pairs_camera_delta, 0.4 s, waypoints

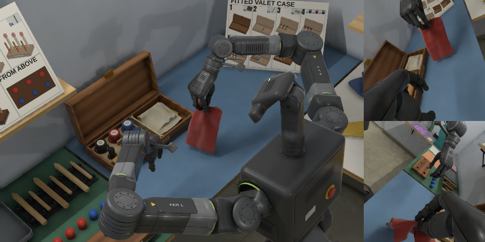R 78 -48 1888, 4 72 69, -68 53 -51, 0, tips 15 38 126, 27 48 125, 5 50 126, -10 43 56, -22 42 51. L -88 132 1768, 5 72 69, -19 68 -70, 43, tips 15 -18 124, 24 -76 125, 6 -76 125, -10 -40 66, -21 -40 59. Base. Camera 1496, -5 -72 -69

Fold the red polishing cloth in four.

R: position x=-6 y=-1 z=-11 rotation rx=-0.1 ry=+0.0 rz=+0.1 thumb thumb_x=+4 thumb_y=+33 thumb_z=-15 index index_x=-8 index_y=-13 index_z=-6 middle middle_x=-1 middle_y=-15 middle_z=-8 ring ring_x=+0 ring_y=+0 ring_z=+0 little little_x=+1 little_y=-1 little_z=+1 | L: position x=+0 y=+0 z=+0 grip=+1 thumb thumb_x=+0 thumb_y=+0 thumb_z=-1 index index_x=-1 index_y=+0 index_z=-1 middle middle_x=+0 middle_y=+0 middle_z=+0 ring ring_x=+0 ring_y=+0 ring_z=+0 little little_x=+0 little_y=+0 little_z=+0 | base forward=+0 left=+0 turn_left=+0.0
